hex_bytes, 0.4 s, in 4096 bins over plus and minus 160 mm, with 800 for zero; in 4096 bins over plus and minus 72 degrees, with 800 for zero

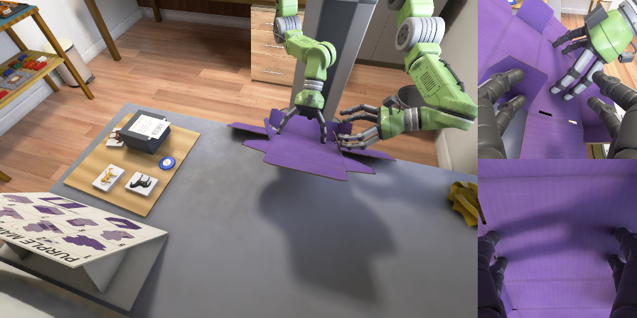R 186 627 554, -20 77 -61, 95 1 -31, 126, tips 18 -75 146, 18 75 146, -18 73 146, -18 -74 146. L 296 547 506, -84 47 29, 30 -5 95, 79, tips 18 48 147, 18 -47 147, -18 -48 147, -18 48 147. Base. Camera 645, -3 81 59, 100 4 0

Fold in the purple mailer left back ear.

8008008008008008000F97FE81781780080080080080080C8008008007417A276F8008008005C18008008008007F47F3800800800800800800800800800
